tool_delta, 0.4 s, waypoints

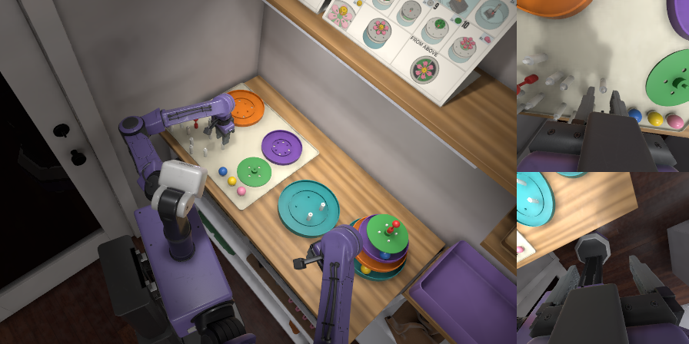R 255 1001 315, 0 100 0, 43 0 -90, 94. L -43 1288 969, 0 100 0, 65 0 -76, 31. Base. Camera 1367, 7 84 53, 100 -8 0

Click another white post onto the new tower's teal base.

R500500500 L501501548500500500500 B500500500
